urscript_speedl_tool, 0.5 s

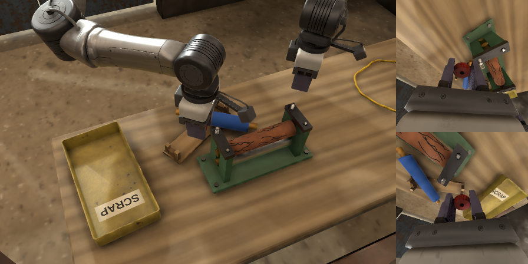R 5 563 466, 0 100 0, -34 0 -94, 31. L 249 562 609, 0 100 -1, -34 0 -94, 31. Base. Camera 738, 0 78 62, 100 0 0

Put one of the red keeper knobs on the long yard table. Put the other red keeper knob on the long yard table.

speedl(in_tool([-0.057, 0.072, 0.065, 0.00, -0.01, 0.67]), a=5) # right
rq_move(255) # right
speedl(in_tool([0.004, -0.095, 0.063, 0.00, 0.00, 0.67]), a=5) # left
rq_move(255) # left
set_base([0.000, 0.000, 0.000])
